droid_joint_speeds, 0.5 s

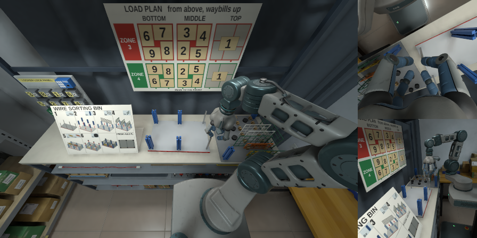R joints 52 -82 -22 126 -1 75 11, 356 -16 1056, 0 1 -100, 94 34 1, 34, tips 0 -26 158, 26 0 158, 0 26 157, -26 0 158. Torso joints 584. Base. Camera 17 165 1553, 65 2 -76, 2 -100 0

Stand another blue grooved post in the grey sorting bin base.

[0.37, 0.09, -0.32, 0.21, 0.02, 0.11, 0.03, 0.79, 0.000, 0.000, 0.000, 0.000, 0.000, 0.000, 0.000, 0.000, 0.000, 0.000, 0.000, 0.000, 0.000, 0.000, 0.000, 0.000]
